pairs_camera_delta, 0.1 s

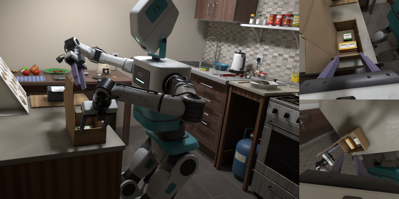R -331 -68 1321, 29 85 -43, 35 33 88, 40. L -236 119 1143, -32 60 73, 90 -5 44, 84. Base. Camera 1385, 9 -96 -28

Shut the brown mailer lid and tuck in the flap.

R: position x=-30 y=-20 z=-1 rotation rx=-10.4 ry=+14.1 rz=-16.7 | L: position x=+0 y=+9 z=+2 rotation rx=-1.2 ry=+0.0 rz=-0.2 grip=+1 | base forward=+0 left=+0 turn_left=+0.0
